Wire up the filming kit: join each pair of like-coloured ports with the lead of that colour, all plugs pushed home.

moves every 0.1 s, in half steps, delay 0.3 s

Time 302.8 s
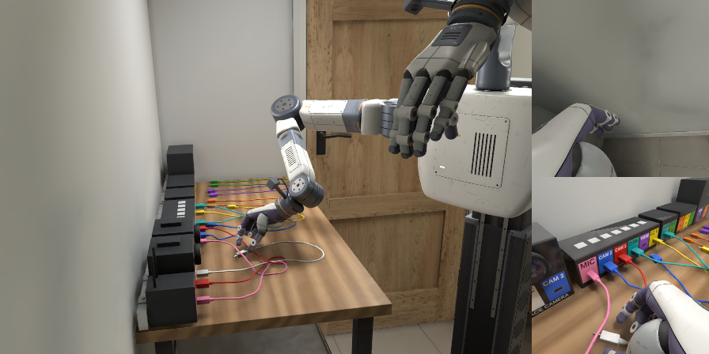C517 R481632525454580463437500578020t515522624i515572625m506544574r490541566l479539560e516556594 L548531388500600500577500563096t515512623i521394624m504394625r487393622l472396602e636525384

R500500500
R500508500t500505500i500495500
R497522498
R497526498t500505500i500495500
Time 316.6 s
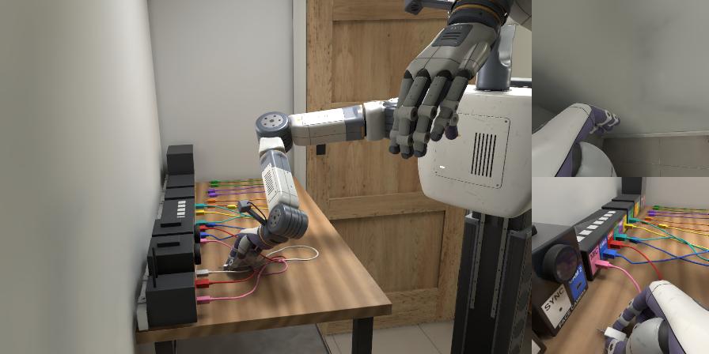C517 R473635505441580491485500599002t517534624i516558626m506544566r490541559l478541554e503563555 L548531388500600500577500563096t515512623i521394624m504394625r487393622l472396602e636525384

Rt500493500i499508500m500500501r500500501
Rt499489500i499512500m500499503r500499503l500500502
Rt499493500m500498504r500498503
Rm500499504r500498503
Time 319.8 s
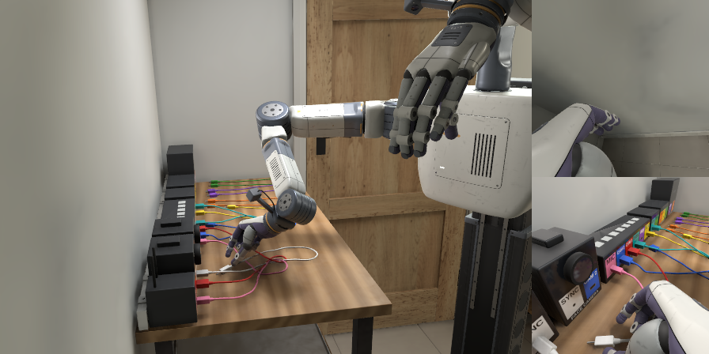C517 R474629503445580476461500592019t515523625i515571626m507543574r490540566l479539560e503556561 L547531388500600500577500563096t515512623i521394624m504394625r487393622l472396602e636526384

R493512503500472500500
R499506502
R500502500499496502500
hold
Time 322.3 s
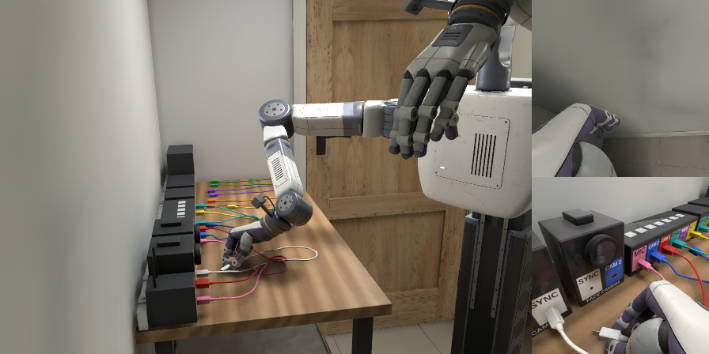C517 R472634503454580461435500576001t516533624i516555626m507544568r491540560l479539554e506556572 L547531388500600500577500563096t515512623i521394624m504394625r487393622l472396602e636526384

R501486498500536500500m500501498r499501499l500501499
R502488501500536500500
R498492503500536500500
R494498506500536500500r500501499l500501499
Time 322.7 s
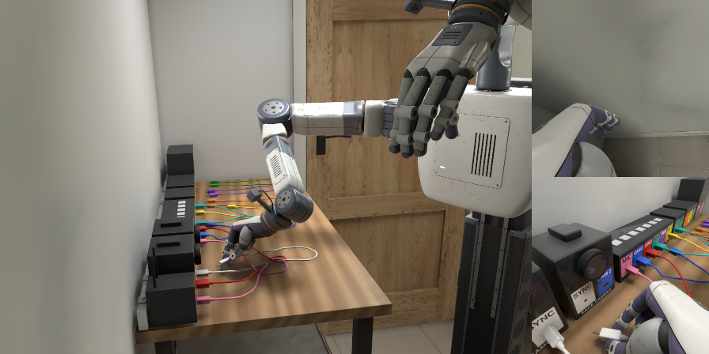C517 R472630503447580470451500587002t515533624i516556626m507544564r491541557l479540552e504555566 L548531388500600500577500563096t515512623i521394624m504394625r487393622l472396602e636525384

R484502504500532500500
R474504501500524500500
R469504500501514498500
R472504500
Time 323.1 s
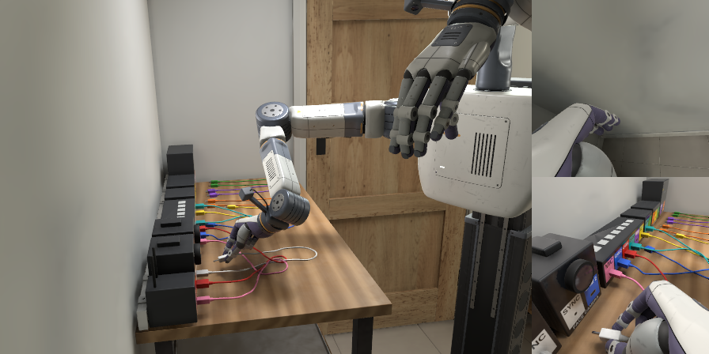C517 R471628504442580485475500597003t515532625i516556626m507545563r490542557l478541551e503556559 L548531388500600500577500563096t515512623i521394624m504394625r487393622l472396602e636525384

R481502500
hold
R498500499
Rt502510497r500501500
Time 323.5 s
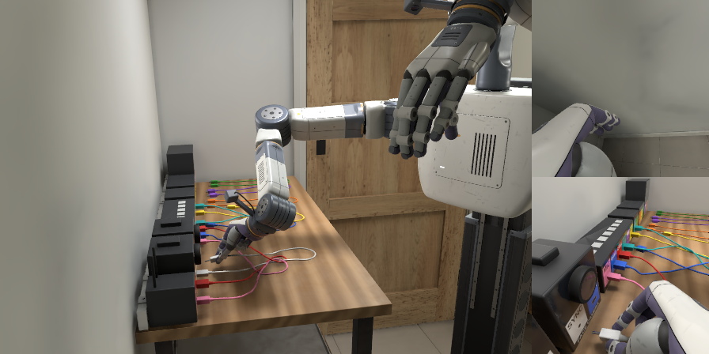C517 R466629504441580492486500599003t515532625i516556626m507545563r490542556l478542551e503558555 L547531388500600500577500563096t515512623i521394624m504394625r487393622l472396602e636525384

hold
R497500501501502503500
R488500500500506504500
R484502500500510504500
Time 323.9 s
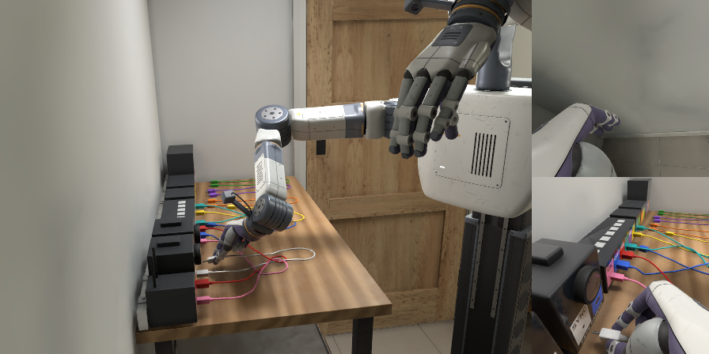C517 R465629504441580492486500599003t516533625i516556626m507545563r490543556l478542551e503558555 L548531388500600500577500563096t515512623i521394624m504394625r487393622l472396602e636525384

R484502500
R489500498
R494498499
R497498498
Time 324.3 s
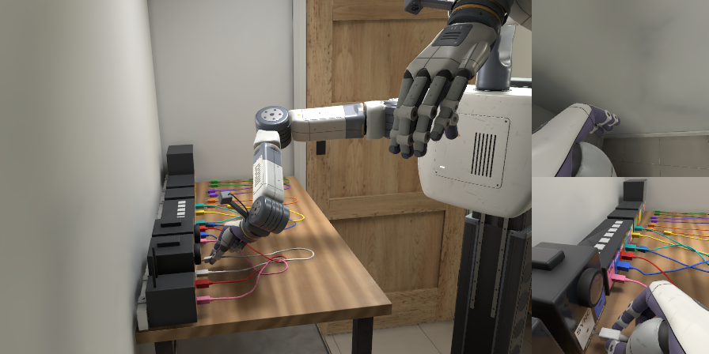C517 R462629504439579494491500600003t516533625i516556626m507545563r490543556l478542551e503558553 L548531388500600500577500563096t515512623i521394624m504394625r487393622l472396602e636525384

R497502501
R496504502
R496502502
R496498500
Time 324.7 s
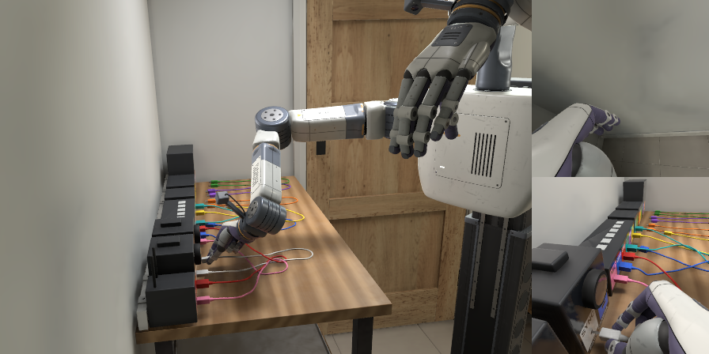C517 R461629504439579495491500600003t516533625i516556626m507545563r490543556l478542551e503558553 L548531388500600500577500563096t515512623i521394624m504394625r487393622l472396602e636525384

R494498499
R493500500
Rt503510497
R496502500t503512496i502488495
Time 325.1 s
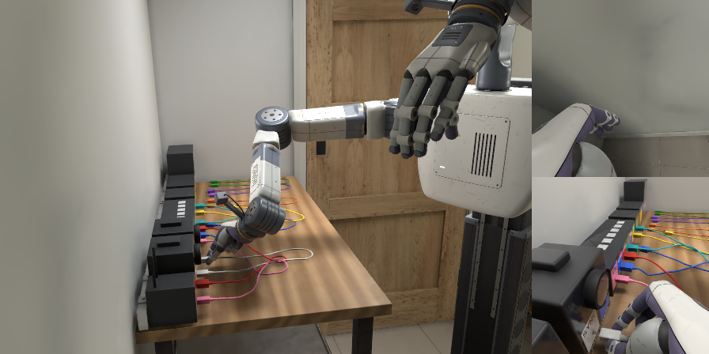C517 R460629504439579495491500600003t515533624i516556626m507545563r490543556l478542551e503558553 L548531388500600500577500563096t515512623i521394624m504394625r487393622l472396602e636525384

Rt504514496i503486495
Rt504516495i503484494
Rt504519494i503481493
R494502499t505526489i504473486
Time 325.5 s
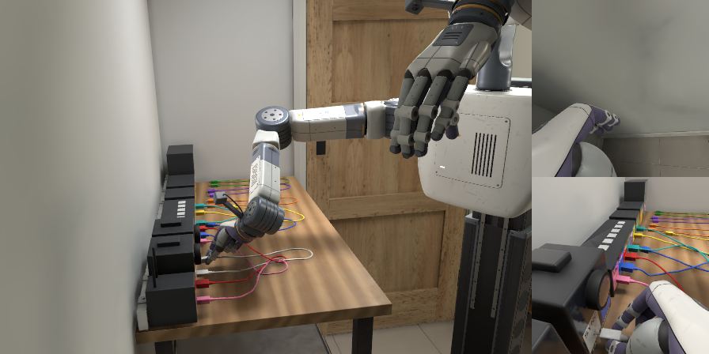C517 R460629504439579495491500600002t515533624i516556626m507545563r490543556l478542551e503558553 L548531388500600500577500563096t515512623i521394624m504394625r487393622l472396602e636525384

R490502497t505528488i505471485
R488502497t506529488i506471485
R486502496
R485502498
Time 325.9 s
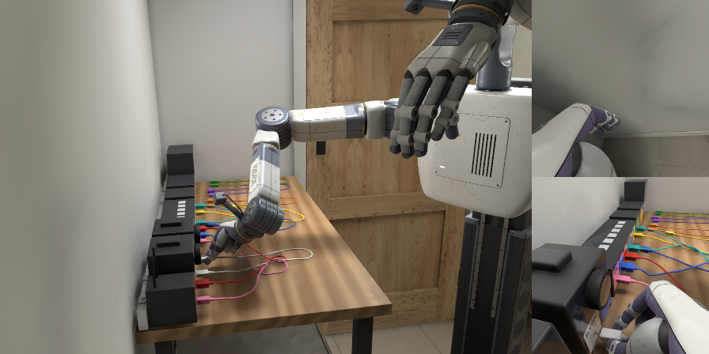C517 R460630504439579495491500600001t515534624i516555626m507545563r490543556l478542551e503558552 L548531388500600500577500563096t515512623i521394624m504394625r487393622l472396602e636525384

R483502497
R483502497
R481502496
R481504496
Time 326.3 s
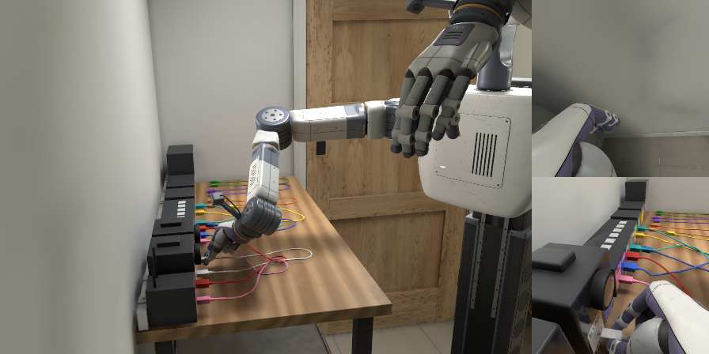C517 R458630504439579495491500600001t514534624i516555626m507545563r490543556l478542551e503559552 L548531388500600500577500563096t515512623i521394624m504394625r487393622l472396602e636525384

R480504498t509528488i506471486
hold
R487502499
R489502498
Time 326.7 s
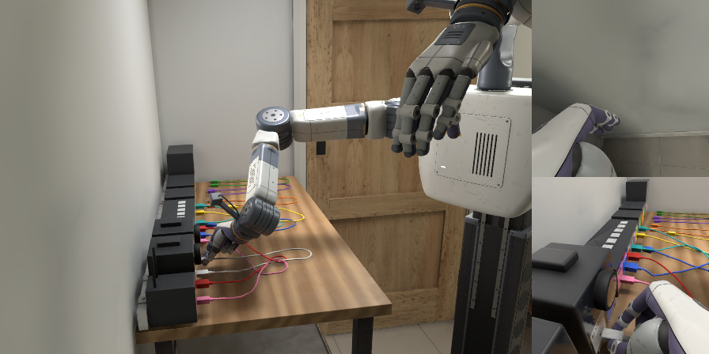C517 R457630504439579495491500600001t514534624i516555626m507545563r490543556l478542551e503559551 L548531388500600500577500563096t515512623i521394624m504394625r487393622l472396602e636525384

R494502499
R496502500
hold
hold
R496502500t508526490i505474488
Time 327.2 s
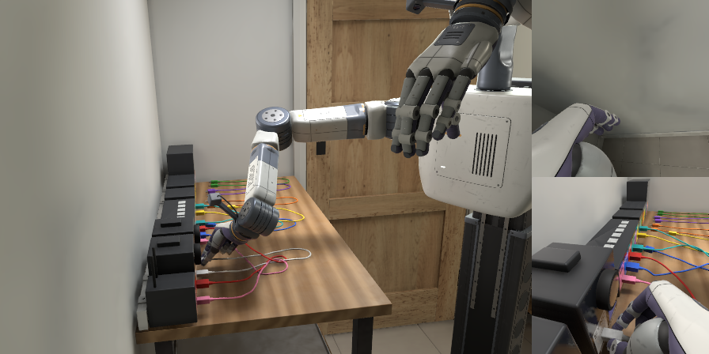C517 R457630503439579495491500600001t514534624i516556626m507545563r490543556l478542551e503559551 L548531388500600500577500563096t515512623i521394624m504394625r487393622l472396602e636525384

R500502500t503512497i502488496
Rt500499500i500501500
R500502500t499498500i499502500
R503500502t500496500i500504500
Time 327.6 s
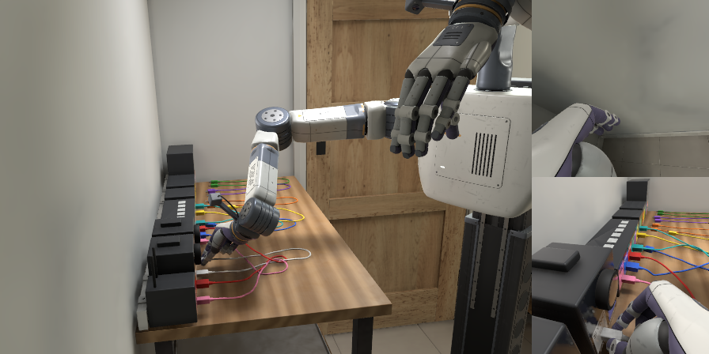C517 R457630503439579495491500600001t515534624i516555626m507545563r490543556l478542551e503559551 L548531388500600500577500563096t515512623i521394624m504394625r487393622l472396602e636525384

R508498502t500488500i499515499m500500502r500499502l500499501
R517490503t500481499i499520498m500499507r500500504l501498505
R526478504t500488500i499515499m500500505r500499504l500499504
R531462514500502500500t500496500i500506500m499500506r500498506l501499506
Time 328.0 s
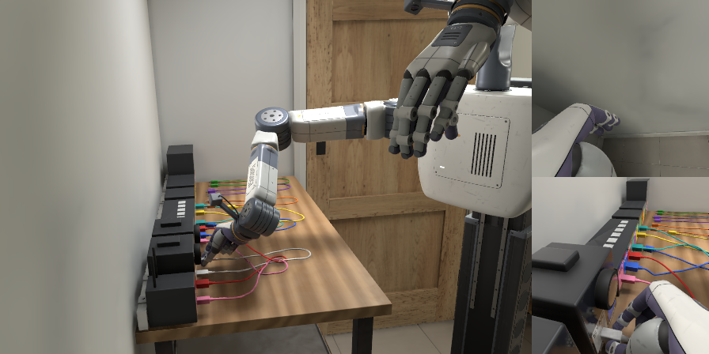C517 R458630503439579495491500600005t515531624i516558626m507545563r490543556l478542551e503559552 L547531388500600500577500563096t515512623i521394624m504394625r487393622l472396602e636525384

R531452530500504500500t500502500m499500505r500498505
R518462562499508497500m500499505r500499504l501499504
R505476592499510497500m500500502l500500502
R494490611499512497500t500501500m500500502r500500502e518486590
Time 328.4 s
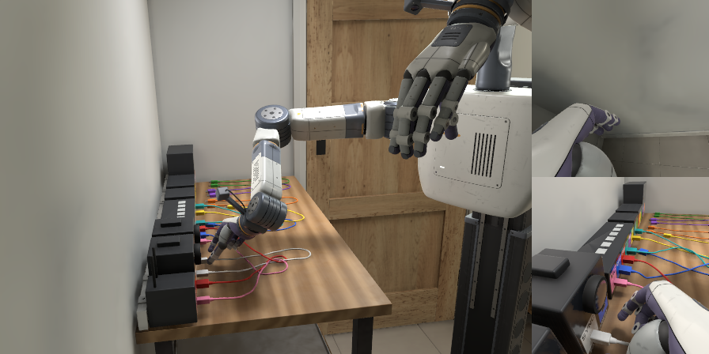C517 R462626505439579495491500600029t515516624i515576625m507544569r490542561l478540555e503557555 L547531387500600500577500563096t515512623i521394624m504394625r487393622l472396602e636525384

R489494615501514498500m500500501
R487498611499516497500
R487498611499518497500
R487500611502516497500
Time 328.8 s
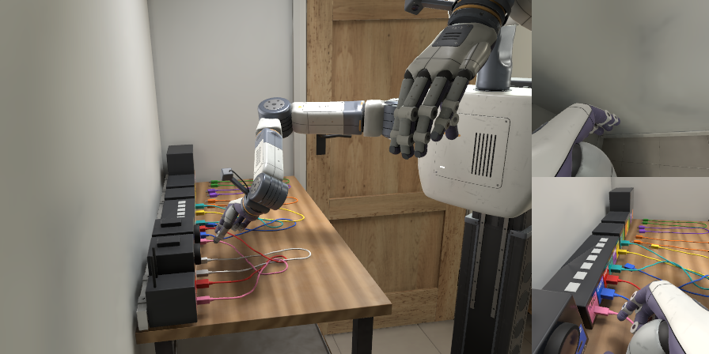C517 R464620521439580498497500600026t515518624i515575626m506544573r490541565l479539559e505553570 L548531388500600500577500563096t515512623i521394624m504394625r487393622l472396602e636525384

R488502612502516497500
R488510609499514497500
R487518602499514497500
R490530585501510498500
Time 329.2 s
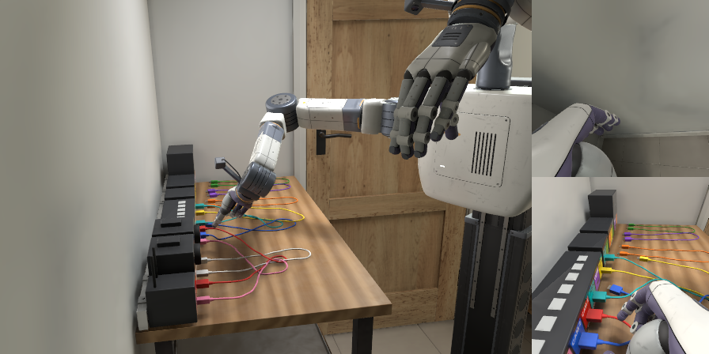C517 R461620547442581506510500600026t515519624i515575626m506543574r490541566l479539559e514553591 L548531387500600500577500563096t515512623i521394624m504394625r487393622l472396602e636525384

R492536568501508498500
R495534544
R497528528500502500500
R499514513
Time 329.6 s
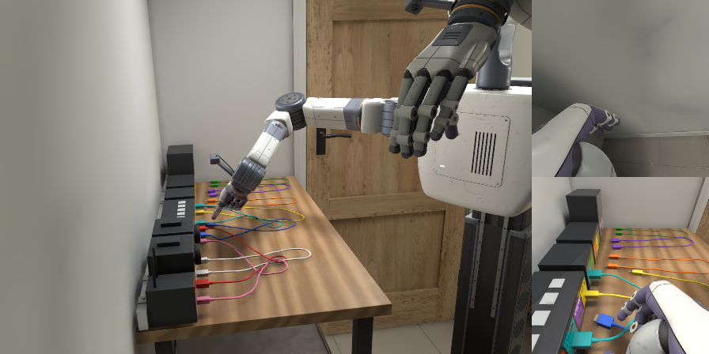C517 R459623565444582510518500598026t515519624i515575626m506543574r490541566l479539559e519554599 L548531388500600500577500563096t515512623i521394624m504394625r487393622l472396602e636525384

hold
hold
hold
R486518508t500505500i500495500
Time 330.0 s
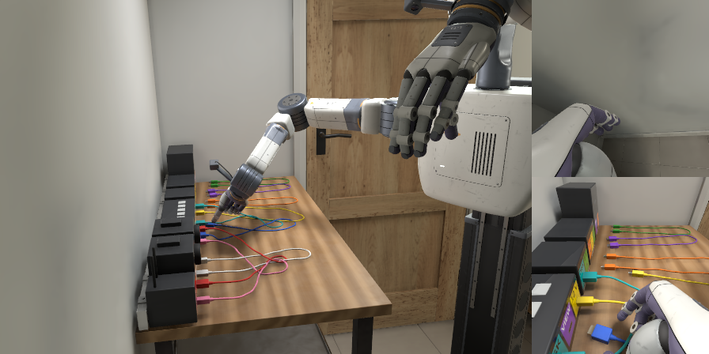C517 R459629572444582511520500598026t515518624i515575626m506543574r490541566l479539559e521555602 L548531388500600500577500563096t515512623i521394624m504394625r487393622l472396602e636525384

R474532517
R475538515i500494500
R484534511t502501500i500494500
R489530507t502500500i500494500
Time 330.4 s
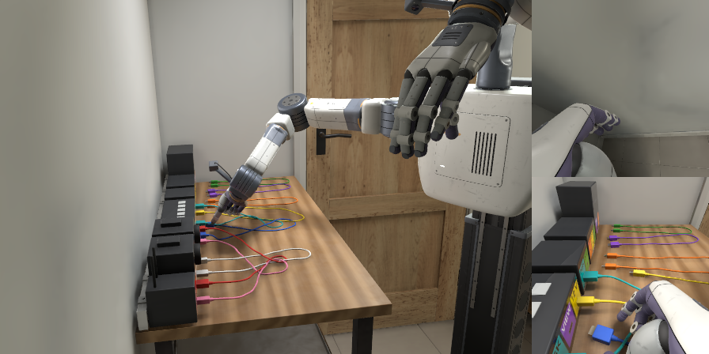C517 R457631573444582511520500598025t514519624i515573626m506543574r490541566l479539559e521555601 L548531388500600500577500563096t515512623i521394624m504394625r487393622l472396602e636525384

R491522506503502499500i500494500
Ri500494500
R490518505i500494500
Rt499505500i500496499
